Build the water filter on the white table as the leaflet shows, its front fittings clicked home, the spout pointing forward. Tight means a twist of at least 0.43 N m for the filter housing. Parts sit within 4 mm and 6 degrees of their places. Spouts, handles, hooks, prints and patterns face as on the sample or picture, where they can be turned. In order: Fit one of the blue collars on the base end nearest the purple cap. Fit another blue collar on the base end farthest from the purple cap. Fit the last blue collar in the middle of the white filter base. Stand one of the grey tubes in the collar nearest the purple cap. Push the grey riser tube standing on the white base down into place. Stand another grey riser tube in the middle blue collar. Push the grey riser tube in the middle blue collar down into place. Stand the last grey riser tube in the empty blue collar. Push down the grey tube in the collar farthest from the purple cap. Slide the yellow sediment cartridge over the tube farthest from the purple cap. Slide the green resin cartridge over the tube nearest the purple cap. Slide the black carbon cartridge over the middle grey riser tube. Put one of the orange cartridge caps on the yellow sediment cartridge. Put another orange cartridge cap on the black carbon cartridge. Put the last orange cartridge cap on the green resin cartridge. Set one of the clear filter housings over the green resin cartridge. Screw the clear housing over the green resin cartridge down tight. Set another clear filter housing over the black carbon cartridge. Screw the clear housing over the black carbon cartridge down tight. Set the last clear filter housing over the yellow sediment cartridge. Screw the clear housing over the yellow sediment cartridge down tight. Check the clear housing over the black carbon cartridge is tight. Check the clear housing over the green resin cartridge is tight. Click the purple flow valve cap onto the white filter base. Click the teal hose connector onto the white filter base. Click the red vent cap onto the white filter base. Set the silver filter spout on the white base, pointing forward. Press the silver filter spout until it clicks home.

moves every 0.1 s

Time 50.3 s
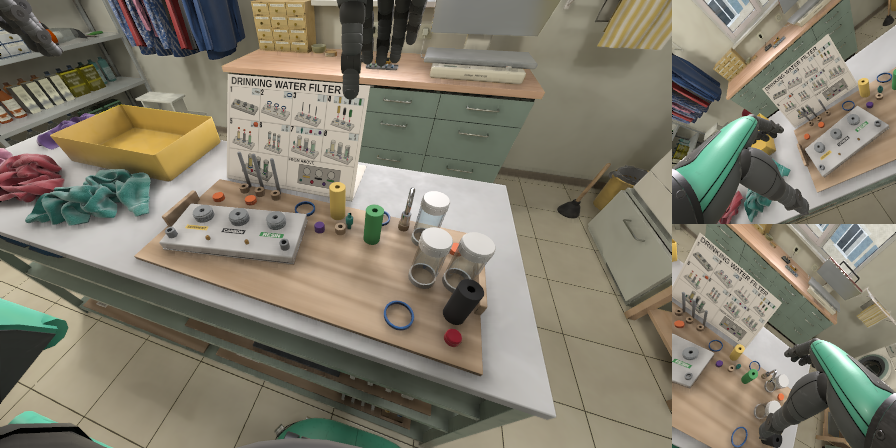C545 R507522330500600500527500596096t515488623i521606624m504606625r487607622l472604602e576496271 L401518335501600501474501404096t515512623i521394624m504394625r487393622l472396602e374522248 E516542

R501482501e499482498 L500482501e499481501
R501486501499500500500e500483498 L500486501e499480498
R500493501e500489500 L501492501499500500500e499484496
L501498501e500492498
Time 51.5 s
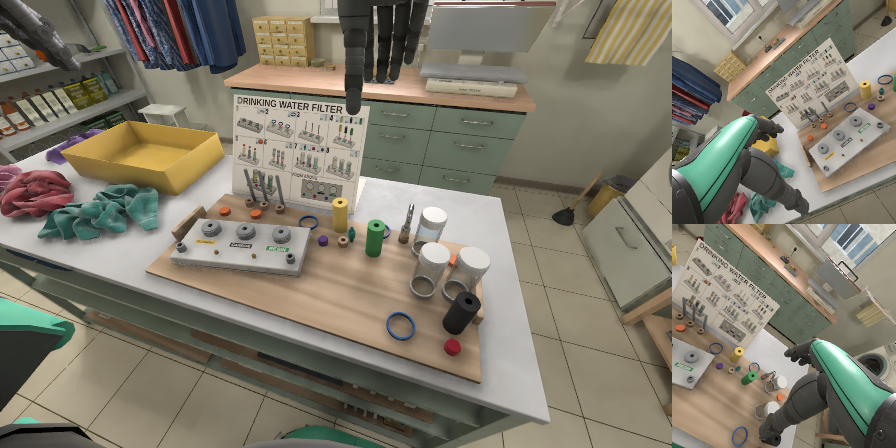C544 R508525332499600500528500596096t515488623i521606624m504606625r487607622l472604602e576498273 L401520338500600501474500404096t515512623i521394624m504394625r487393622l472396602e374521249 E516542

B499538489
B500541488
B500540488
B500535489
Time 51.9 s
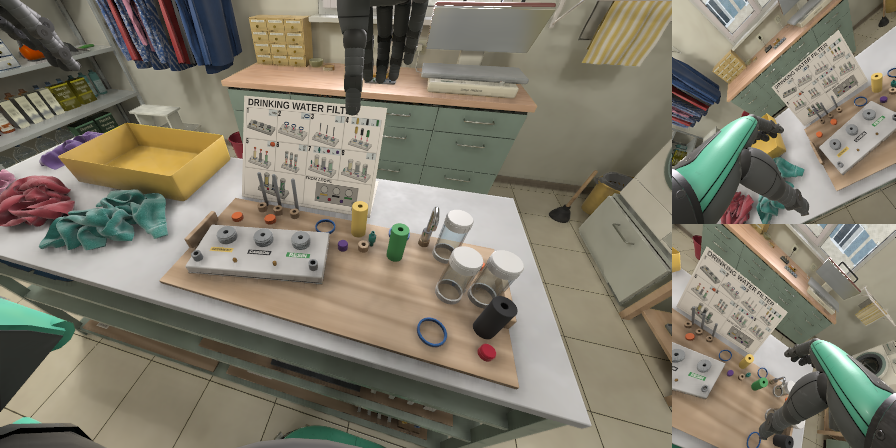C544 R508525332500600499528500596096t515488623i521606624m504606625r487607622l472604602e579498273 L401521338501600500474500404096t515512623i521394624m504394625r487393622l472396602e377521248 E516542

B499526491
B500516494
hold
hold
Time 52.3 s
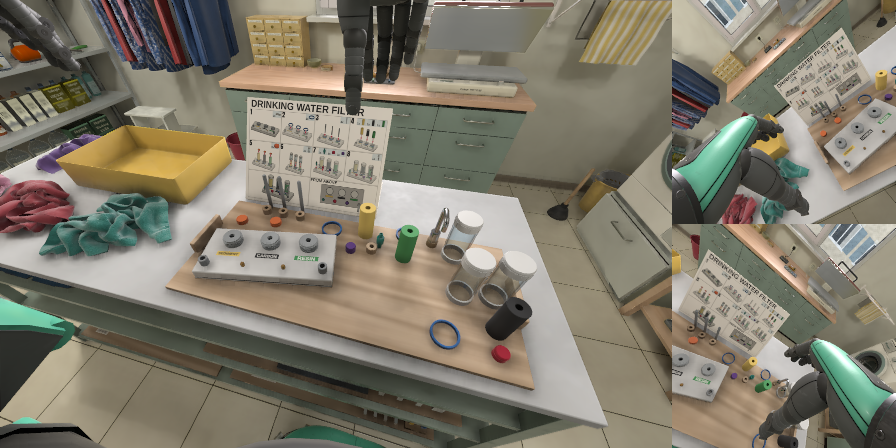C544 R508525332500600499528500596096t515488623i521606624m504606625r487607622l472604602e577497273 L402521338501600500474500404096t515512623i521394624m504394625r487393622l472396602e375521249 E516542

hold
hold
hold
hold
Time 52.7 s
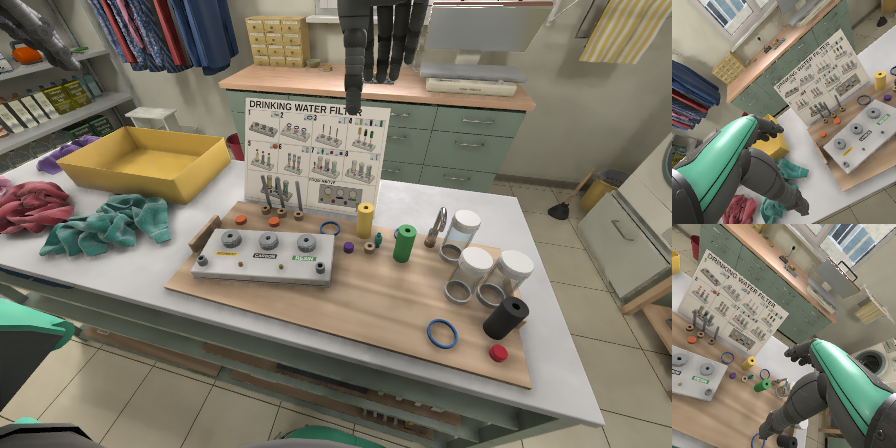C544 R508525332500600500528500596096t515488623i521606624m504606625r487607622l472604602e576498273 L401521338501600500474500404096t515512623i521394624m504394625r487393622l472396602e374521249 E516542

hold
hold
hold
E497501
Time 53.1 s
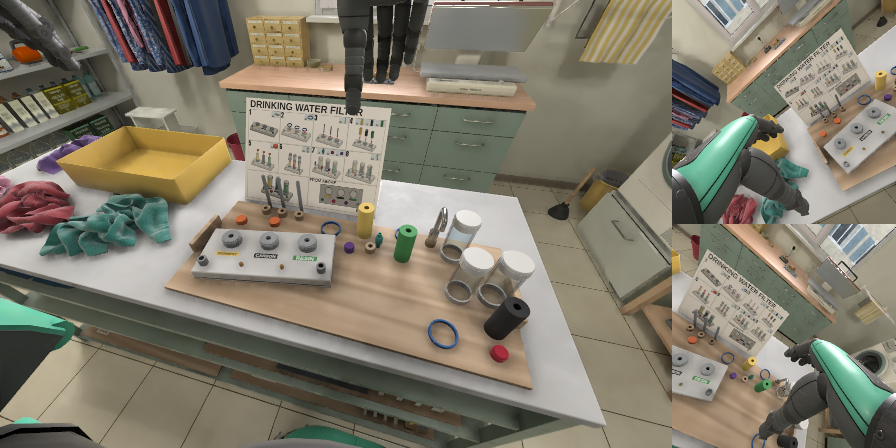C544 R508525332500600500528500596096t515488623i521606624m504606625r487607622l472604602e576498273 L401521338501600500474500404096t515512623i521394624m504394625r487393622l472396602e374521249 E516542

E483506
E467511
E462513
hold
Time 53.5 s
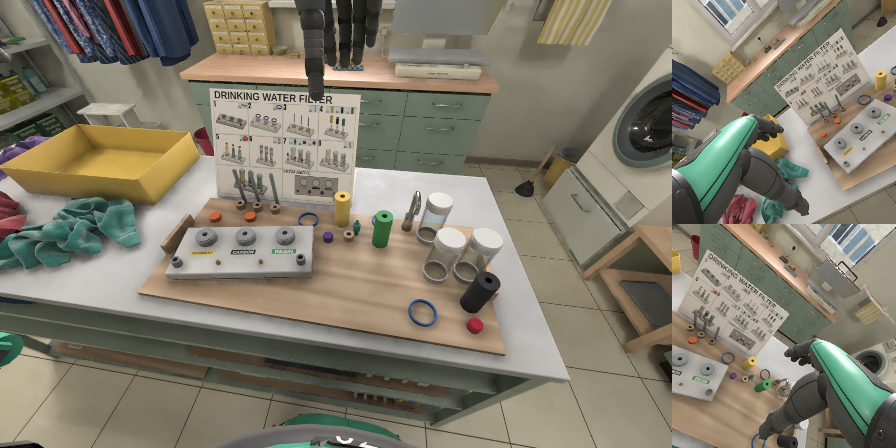C547 R495524333500600500516500599096t515488623i521606624m504606625r487607622l472604602e570497282 L389520326501600500486500401096t515512623i521394624m504394625r487393622l472396602e373520235 E509544

hold
hold
hold
hold
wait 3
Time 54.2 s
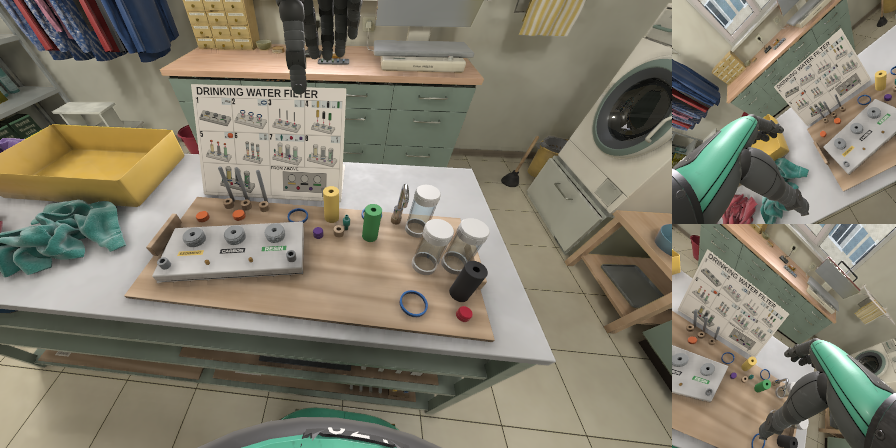C547 R492524333500600500513500599096t515488623i521606624m504606625r487607622l472604602e569496285 L386520322501600500488500401096t515512623i521394624m504394625r487393622l472396602e373520231 E507545

R499501499499500501500
R497503497498499503500
R493505495496498506500e503501500
R490506493493498509500e504502500
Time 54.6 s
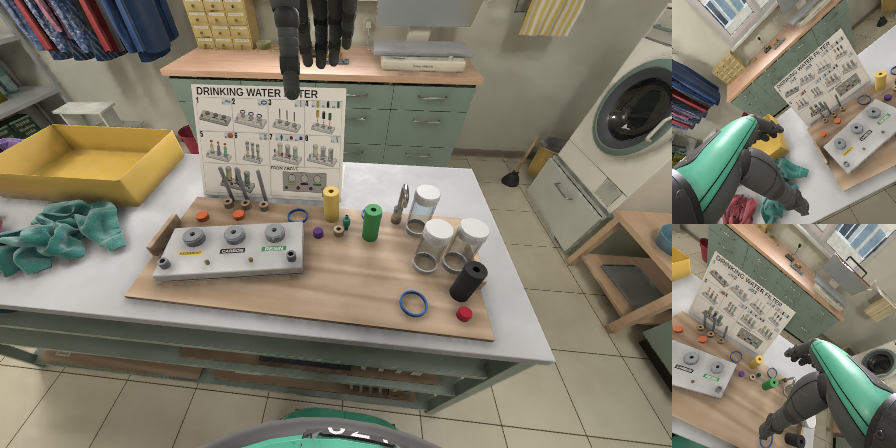C547 R490525331494600495511506599096t515488623i521606624m504606625r487607622l472604602e569497285 L386519322501600500488500401096t515512623i521394624m504394625r487393622l472396602e373520231 E507545

R487507491491498512500e506504501
R484508488488497515500e508507502
R481507484486497518500e509507502
R479505481484498521500e510509502
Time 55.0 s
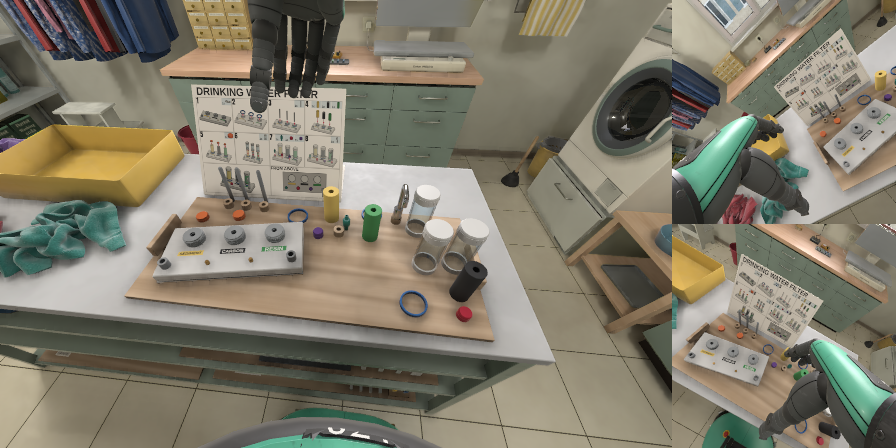C547 R481529325471593476503526597096t515488623i521606624m504606625r487607622l472604602e572500285 L386520323501600500488500401096t515512623i521394624m504394625r487393622l472396602e373520231 E507545

R477499478481499523500e511509501
R476494477478500526500e512512502
R475486477476502529500e514512501
R477477478473504531500e515513501
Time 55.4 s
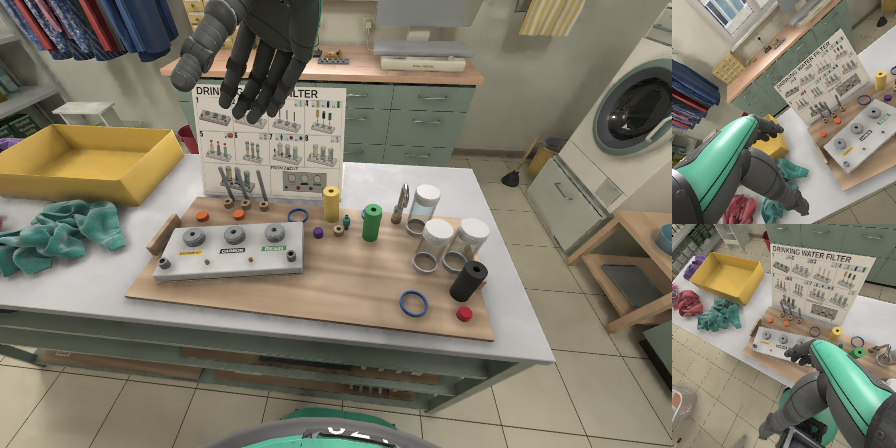C547 R469523314438562451488554583096t515488623i521606624m504606625r487607622l472604602e577504286 L386519322501600500488500401096t515512623i521394624m504394625r487393622l472396602e373520231 E507545

R480469482469507532500e516514500
R485461489466509534500e517515499
R491454498464511534500e517517499
R499449510461513534500e518518498
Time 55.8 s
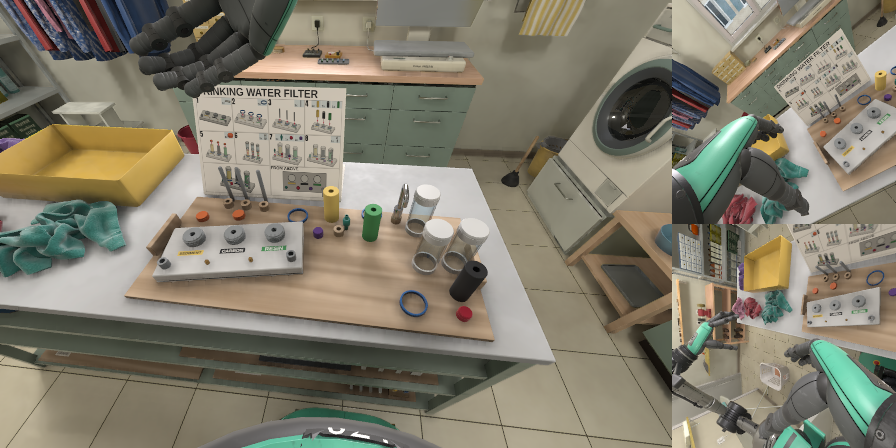C547 R462503311415496447464578552096t515488623i521606624m504606625r487607622l472604602e584510286 L386519322501600500488500401096t515512623i521394624m504394625r487393622l472396602e373520231 E507545

R508448522458515534500e518518497
R518452536455517533500e518518496
R528460548453519532500e519521495
R537472558451520531500e518520494
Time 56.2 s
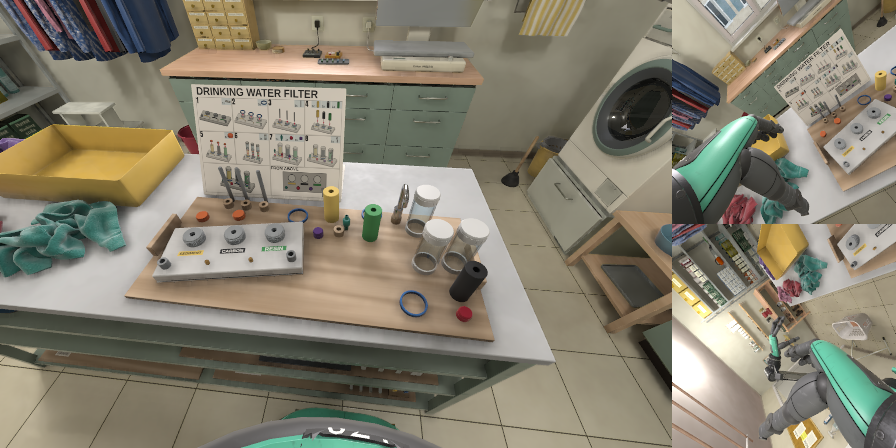C547 R472482329425434495434574513096t515488623i521606624m504606625r487607622l472604602e592517284 L386519322501600500488500401096t515512623i521394624m504394625r487393622l472396602e373520231 E507545

R545488566449520529500e518520494
R551505569448520527500e516518493
R555524567447520525500e518518490
R556543561446520523500e516518490
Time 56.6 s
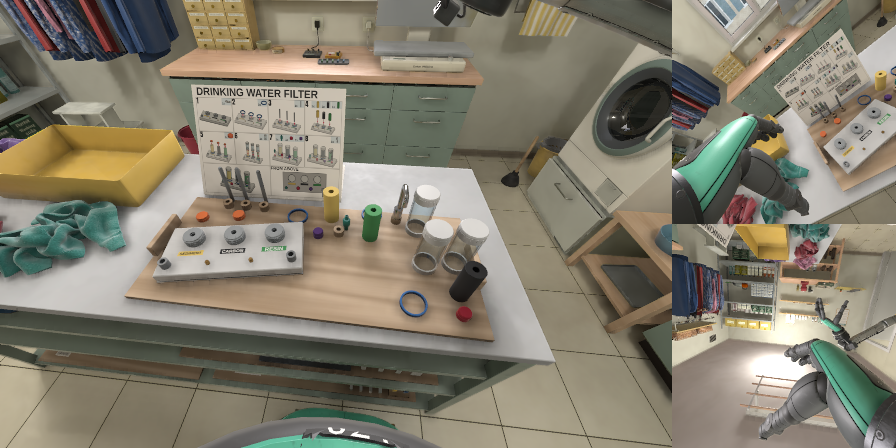C547 R496487361463437568410542490096t515488623i521606624m504606625r487607622l472604602e599525281 L386520322501600500488500401096t515512623i521394624m504394625r487393622l472396602e373520231 E507545

R556557552446519522500e516517489
R561564541446519522500e516514487
R576563529445522525500e522514480
R592557514445525530500
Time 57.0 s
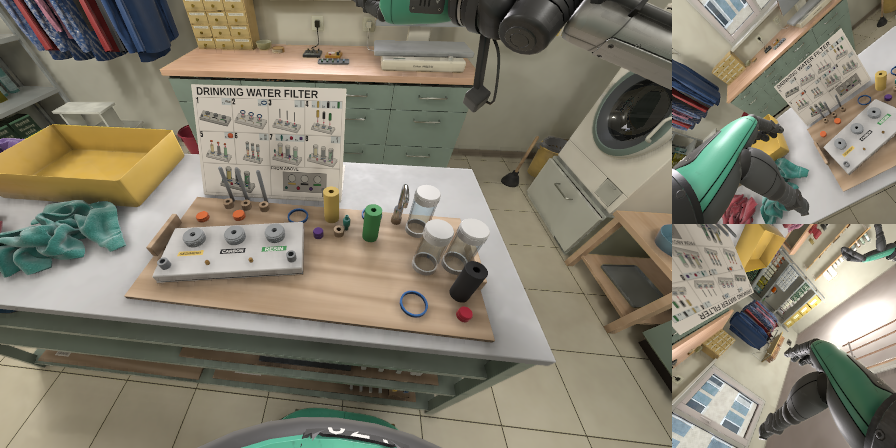C547 R528517378503504600400501503096t515488623i521606624m504606625r487607622l472604602e607531274 L386520322501600500488500401096t515512623i521394624m504394625r487393622l472396602e373520231 E507545

R599559499448526532500
R594557484454526530500
R583554473459526526500
R570548465463524523500
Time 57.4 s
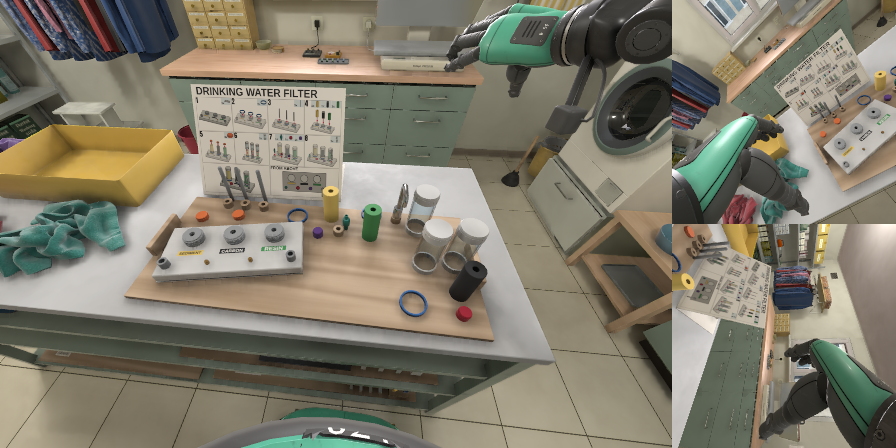C547 R567544368521570568417476550096t515488623i521606624m504606625r487607622l472604602e619535257 L386519322501600500488500401096t515512623i521394624m504394625r487393622l472396602e372520231 E507545

R559542460467522520500e516505463
R549534458471520518500e512504467
R540527458474519516500
R533521460477517514500
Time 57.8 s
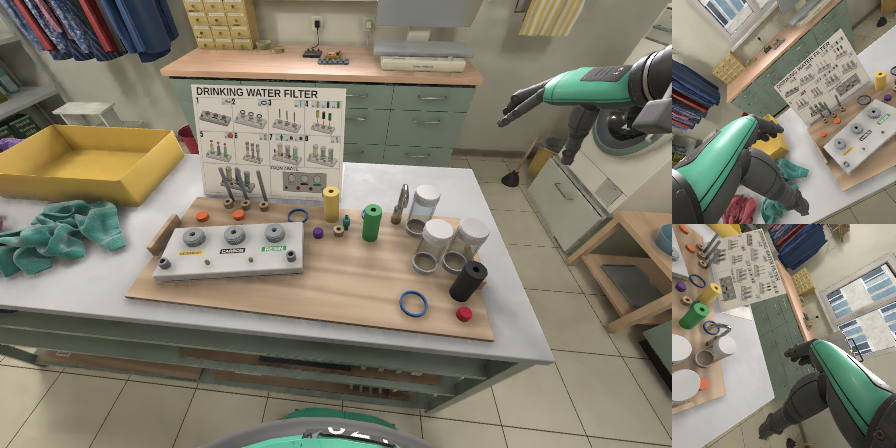C547 R586560348513595528442484580096t515488623i521606624m504606625r487607622l472604602e625537242 L386520322501600500488500401096t515512623i521394624m504394625r487393622l472396602e373520231 E507545

R526515464480514512500
R519511469484511509500
R514508475487509507500
R510505481490507505500
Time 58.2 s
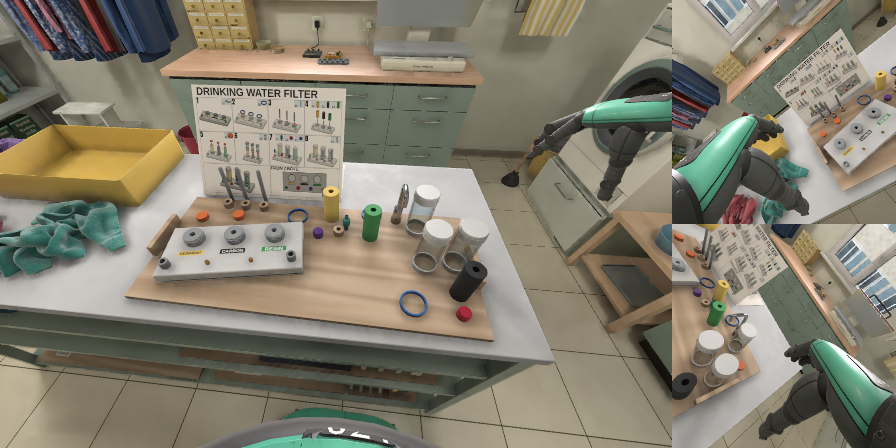C547 R594564334502600504458497591096t515488623i521606624m504606625r487607622l472604602e627535233 L386520322501600500488500401096t515512623i521394624m504394625r487393622l472396602e373520231 E507545

R507503488493505503500
R503501494
R501500498
R500500500500500500500
hold
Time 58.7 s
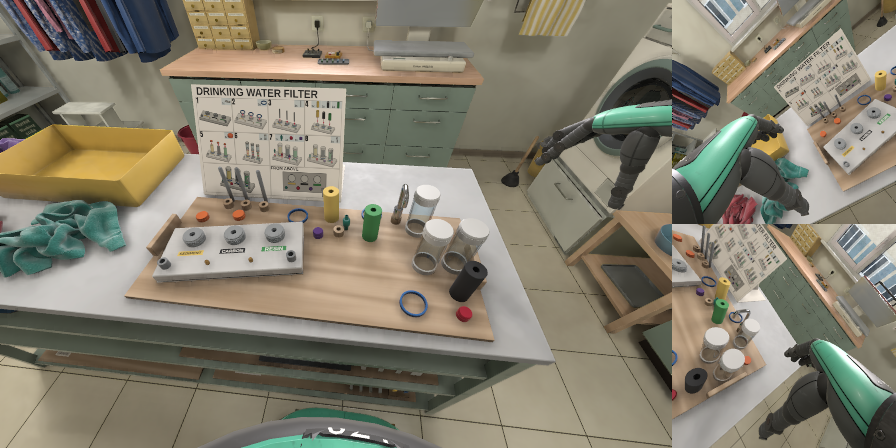C547 R595565331500600500461500592096t515488623i521606624m504606625r487607622l472604602e627535230 L386520322501600500488500401096t515512623i521394624m504394625r487393622l472396602e373520231 E507545

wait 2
Ri501500500r500495501
Rm501500500r500472499l501485506
Ri502500500m502500500r501440477l505454502
Rr502441452l507437478
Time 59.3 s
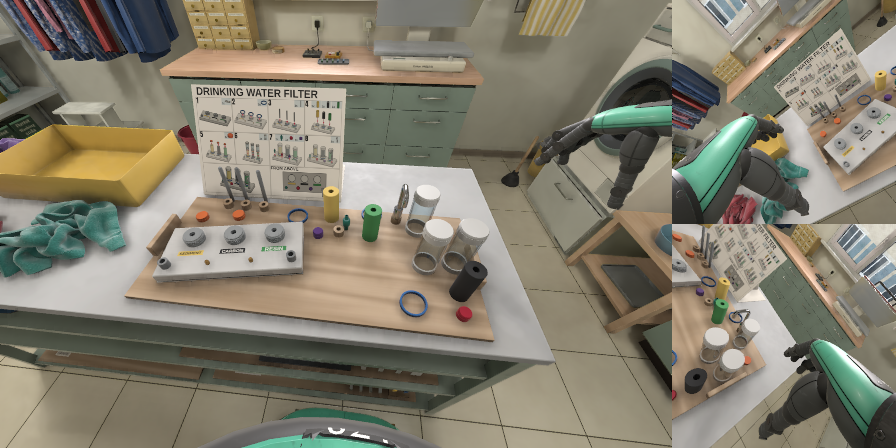C547 R595565331500600500461500592096t515488623i522606624m505606625r486575619l473586609e627535231 L386520322501600500488500401096t515512623i521394624m504394625r487393622l472396602e373520231 E507545

Rr504465447l506452454
Rl504480458
Rl501498479
Rl500501493
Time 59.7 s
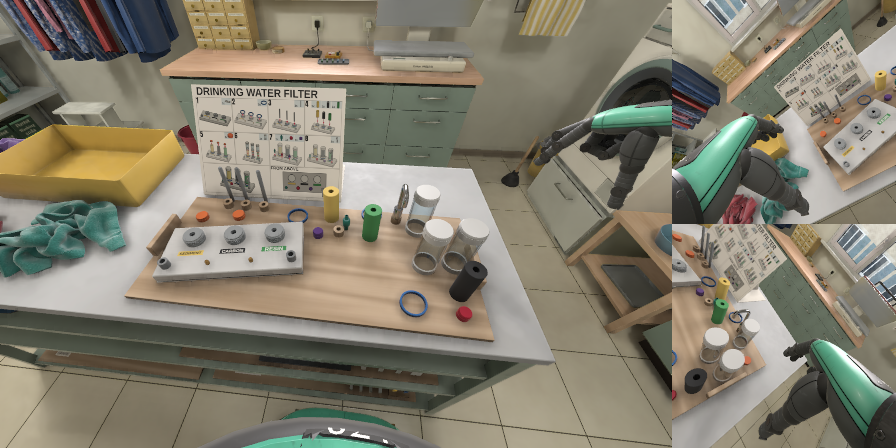C547 R595565331500600500461500592096t515488623i523606624m506606625r490540567l478538563e627535231 L386520322500600500488500401096t515512623i521394624m504394625r487393622l472396602e373520231 E507545

R497503497t500504501i501493501m500496500l501501496 L498504503500501500500
R490512489500498500500t500510501i501487501m500490500 L492514512500505500500
R482521482499496500500t500511501i500486501m500488500 L486524521500508500500
R475527478499495500500t500511500i500495500m500488500 L481532528500510500500
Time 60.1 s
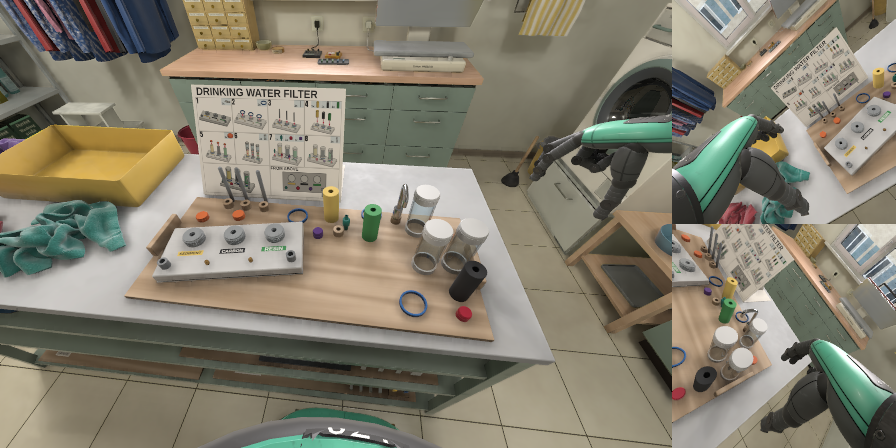C547 R591570327500600500458500591084t515496624i524593626m506598625r490540566l479539560e627534227 L383525327500600500482500402096t515512623i521394624m504394625r487393622l472396602e372521233 E507545

R471530477500494500500t500505500i500497500m500495500 L478536531500511500500
R469532478500494500500i500499500m500499500 L478537532500512500500
R468533480499494501500t500510501i500493500m500496500r500500498l500500499 L479536532500512500500
R468533483499494501500t500502500i499500500m500499500r500500499l500499500 L480536532501511501500
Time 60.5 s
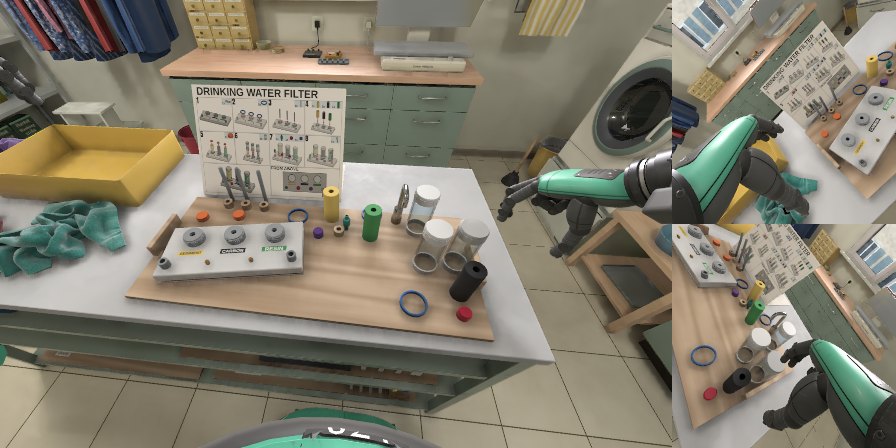C547 R578584317500600499450501587073t515503625i524590626m506592625r490540566l479539559e628534222 L374541341501600499465500406096t515512623i521394624m504394625r487393622l472396602e372527244 E507545

R467533486500494500500t500508500i500498500m500496500r500500499l500500499 L480537531501511501500
R465533487500494500500t500497500i500503500m501500500r500500501l500500501 L479537530501512501500
R465533490499494500500t500497500 L480538528500511501500
R464533493499494500500i500501500m500501500 L483537525500510501500
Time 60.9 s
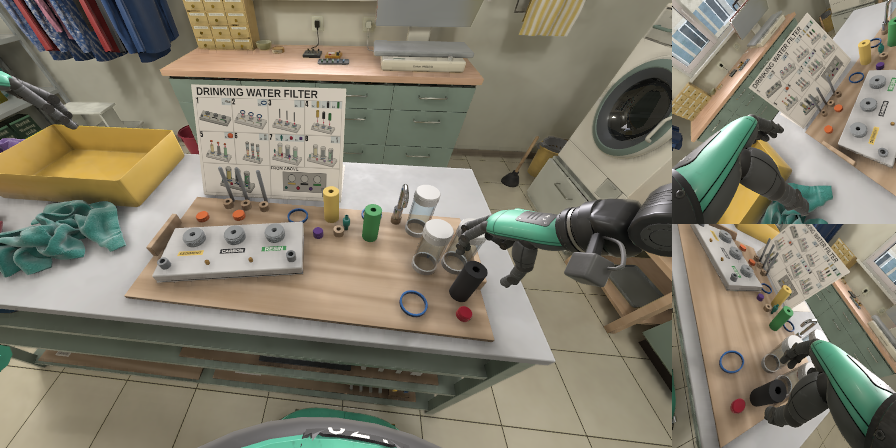C547 R563598312501600499443501582069t515506625i524590626m506590625r490540566l478539560e627538226 L365558354500600500450500414096t515512623i521394624m504394625r487393622l472396602e375535260 E507545

R464534495500494501500 L487533520500509501500
R465534497500494501500 L492526512501507501500
R468533498500495500500 L496518506501505500500
R472532499500495500500 L498509501
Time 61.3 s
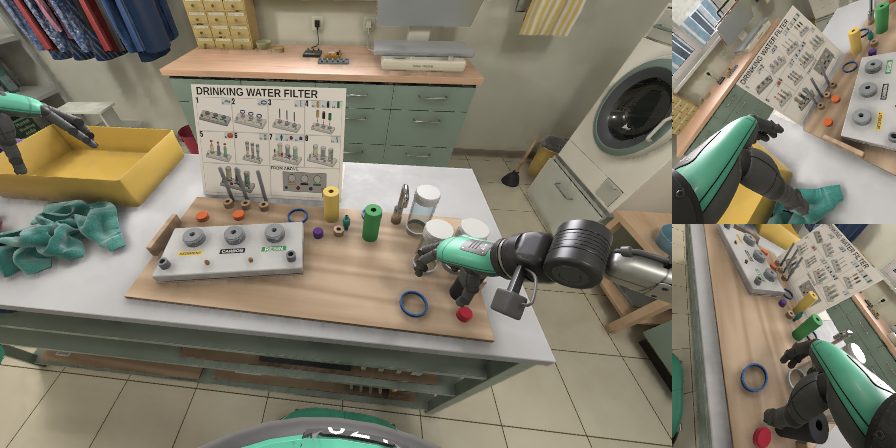C547 R548613310500600498436502577071t515504625i524590626m506590625r490540566l478539560e625548237 L361570360500600500440500420096t515512623i521394624m504394625r487393622l472396602e379540270 E507545

R478529501500496500500 L500502500
R485524501500497500500 L500499500500500501500
R492516501501497500500
R497508500
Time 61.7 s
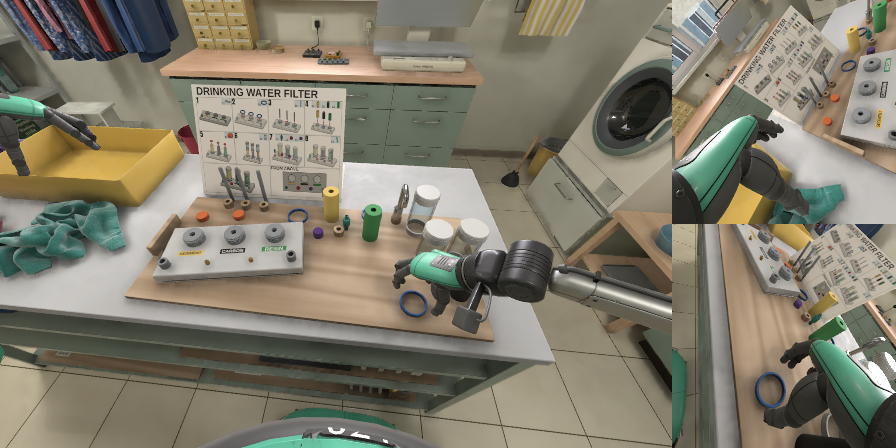C547 R541624310501600498432502573071t515504625i524590626m506590625r490540566l478539560e622555243 L361571360500600500440500420096t515512623i521394624m504394625r487393622l472396602e379540270 E507545

R500502500500500500500
hold
hold
hold
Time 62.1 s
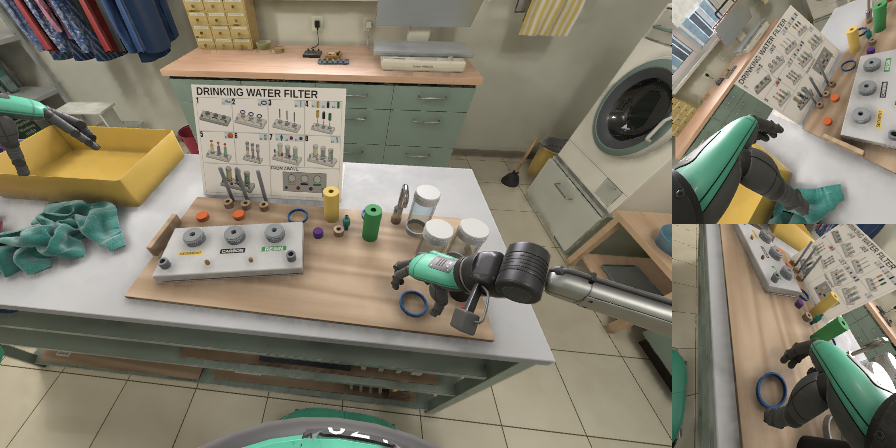C547 R541624311501600498432502573071t515504625i524590626m506590625r490540566l478539560e622555244 L361571360500600500440500420096t515512623i521394624m504394625r487393622l472396602e379540270 E507545

R502508501
R504516501501501499500
R503519501
R501517501
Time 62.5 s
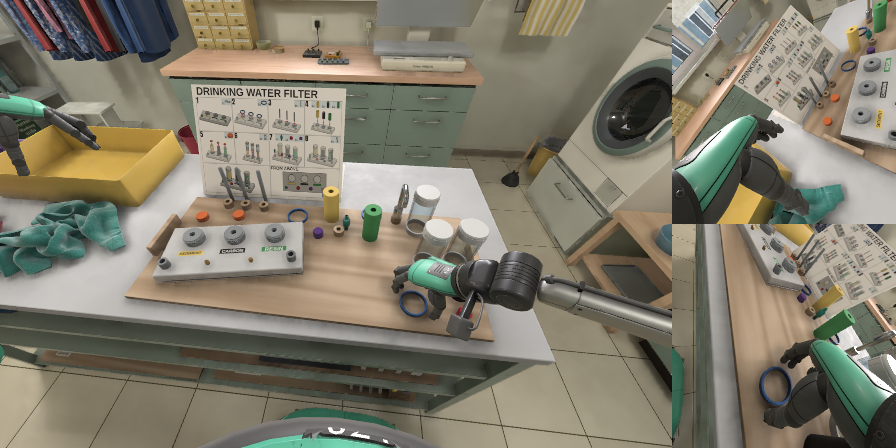C547 R542631311502600499432502574071t515504625i524590626m506590625r490540566l478539560e621557244 L361571360500600500440500420096t515512623i521394624m504394625r487393622l472396602e379540270 E507545

R500511500
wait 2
Rm501502501
Ri501501500
R500503499m501503501
R500502499t500503500i500498500m500498501
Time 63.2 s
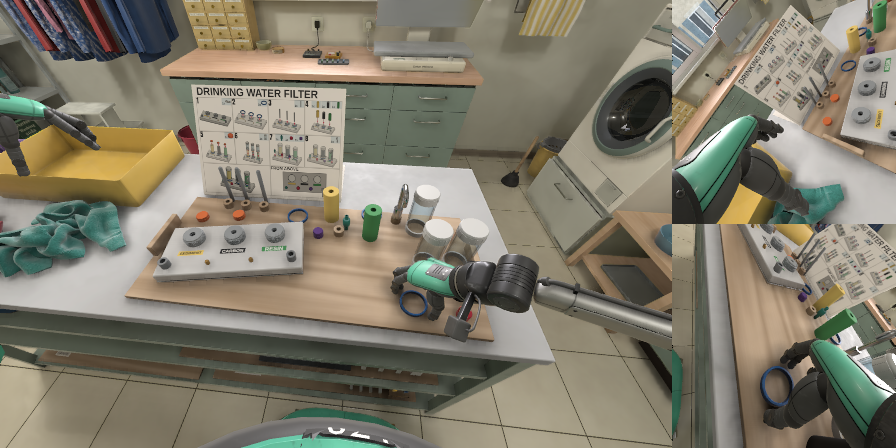C547 R541631311502600499432502574071t515503625i524590626m506589625r490540566l478539560e621558244 L361571360500600500440500420096t515512623i521394624m504394625r487393622l472396602e379540270 E507545

Rt500504500i500496500m500495501
R500502500m500495500
Rt500505500i500496500m500495500
R501502499499500500500i500496500m500495500
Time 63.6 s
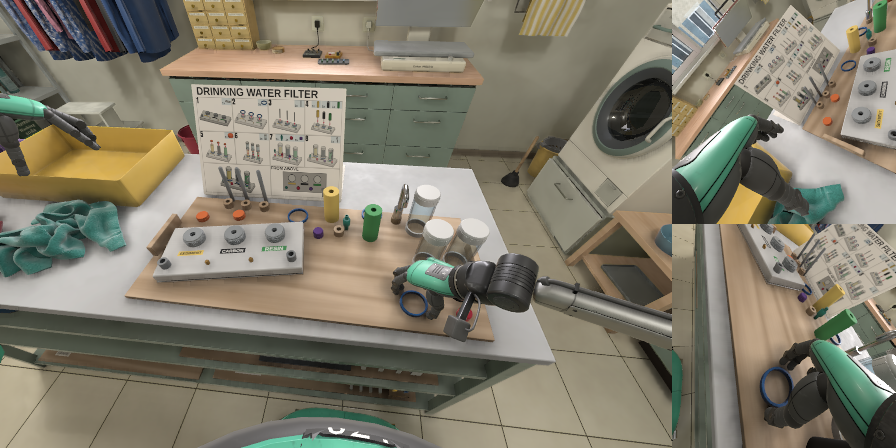C547 R541631312502600499432501573065t515506624i524586626m506585625r490540566l478539560e621558244 L361571360500600500440500420096t515512623i521394624m504394625r487393622l472396602e379540270 E507545

Rt500505500i500496500m500495500
Rt500505500i500495500m500495500
Rt500505500i500495500m500495500
Rt500505500i500495500m500495500
Rt500505500i500495500m500495500
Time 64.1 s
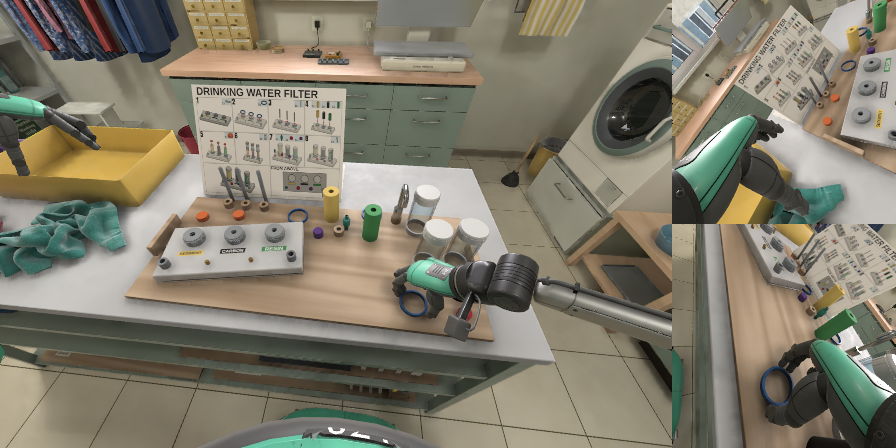C547 R541631311501600499432501573056t515509624i524581626m506580625r490540566l478539560e621558244 L361571360500600500440500420096t515512623i521394624m504394625r487393622l472396602e379540270 E507545

Rt500505500i500495500m500495500
Rt500501500i500495500m500501500
Ri500499500m500499500
Rt500507500i499498500m500497500r500500499l501500499
Rt500512499i499495499m500494499r500500497l501500497
Rt501516499i499493499m500492498
R501501499r500500497
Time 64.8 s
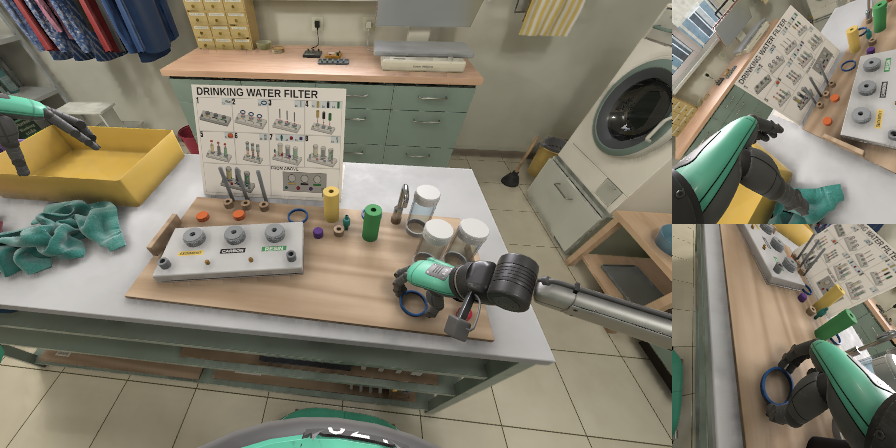C547 R541631311501600499432501573053t515511624i524578625m506578625r490540564l479539558e621558244 L361571360500600500440500420096t515512623i521394624m504394625r487393622l472396602e379540270 E507545

R500493499t501516498i499492499m500492498r500500497l501500497
R500483499
R500477500r500500497
R500479500r500501497l500500498
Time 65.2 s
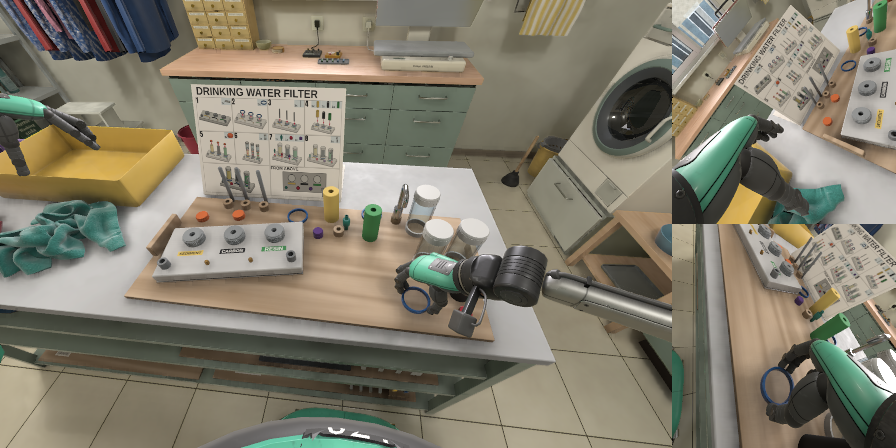C547 R541625311501600499432502574052t515511624i524578625m506578625r490540561l479539555e621556243 L361571360500600500440500420096t515512623i521394624m504394625r487393622l472396602e379540270 E507545

R500487499
Rr500501497l500500498
hold
hold
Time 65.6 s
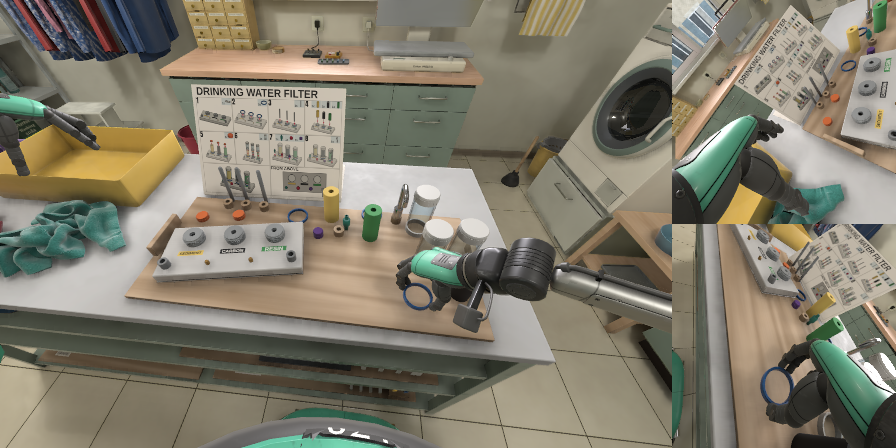C547 R541622311501600499432502574052t515511624i524578625m506578625r490541558l479539553e622554243 L361571360500600500440500420096t515512623i521394624m504394625r487393622l472396602e379540270 E507545

R488492507500501500500r500501499l500501499
R474485514500502500500e489507526
R463485520500502500500 L500500500
R456488524500502500500r499501499l500501499
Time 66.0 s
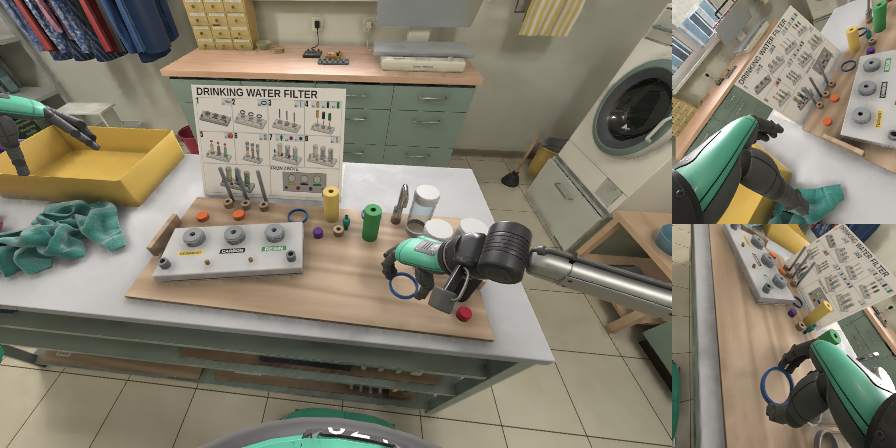C547 R532618317501600499434502575052t515511624i524578625m506578625r490541557l478540552e617558253 L361571360500600500440500420096t515512623i521394624m504394625r487393622l472396602e379540270 E507545

R453490525500503500500
R452491525500503500500
R452493525500503500500
R453493525501503500500e459507536
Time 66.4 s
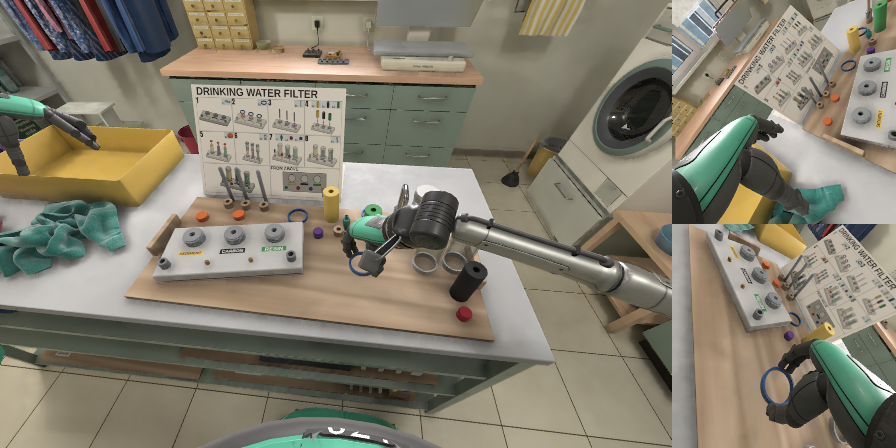C547 R511614328502600498437503578052t515511624i524578625m506578625r490542556l478541551e601565271 L361571360500600500440500420096t515512623i521394624m504394625r487393622l472396602e379540270 E507545

R453494525501503500500e457503533
R452495525501503500500e455502529
R452496526501503501500
R453496526501503501500
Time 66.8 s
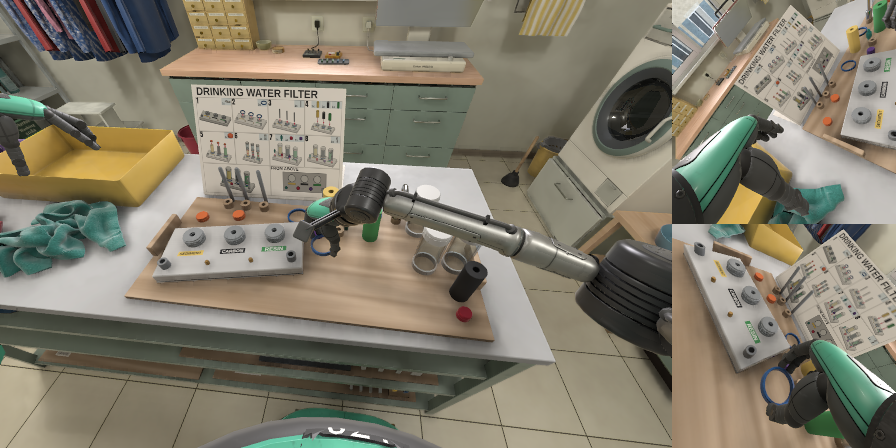C547 R490612339502600499440502580052t515511624i524578625m506578625r490542556l478541551e581566284 L361571360500600500440500420096t515512623i521394624m504394625r487393622l472396602e379540270 E507545

R453498525501503500500
R453500525501503500500
R456503524501503500500
R461506522e454488508
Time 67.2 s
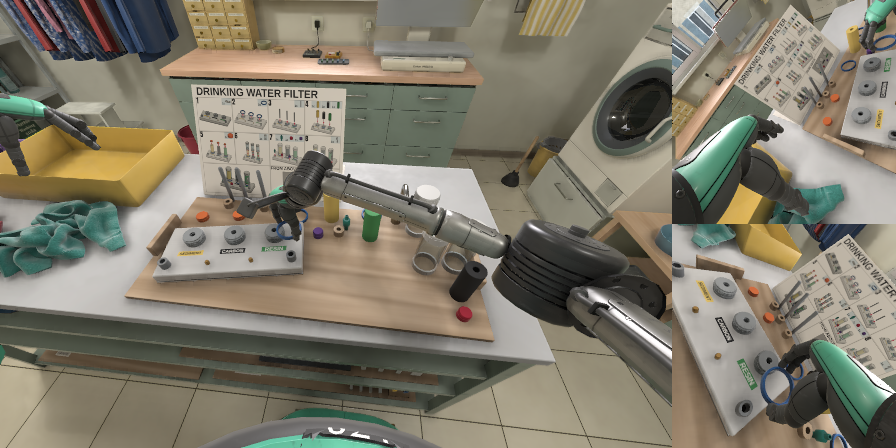C547 R470612350503600498444503583052t515511624i524578625m506578625r490542556l478541551e558564290 L361571360500600500440500420096t515512623i521394624m504394625r487393622l472396602e379540270 E507545

R471510516501502501500e466485506
R483512510e478489504
R493508505
R499503502
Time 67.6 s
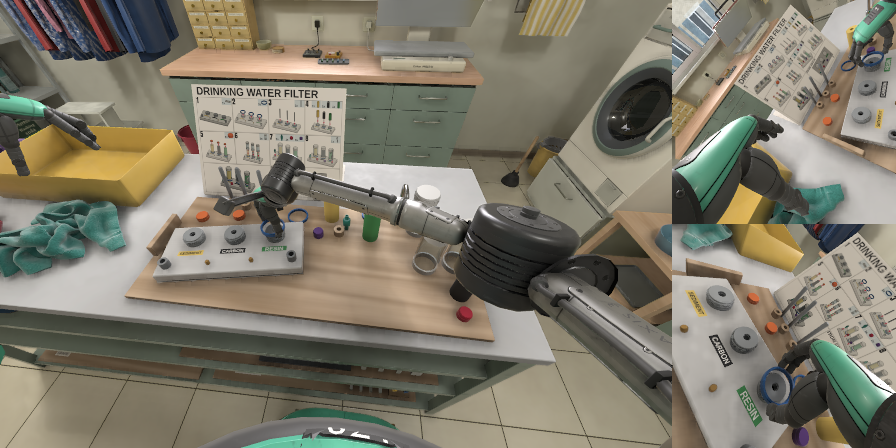C547 R461616355502600499446502584052t515511624i524578625m506578625r490542556l478541551e547559292 L361571360500600500440500420096t515512623i521394624m504394625r487393622l472396602e379540270 E507545

hold
hold
R501503501
R501507502
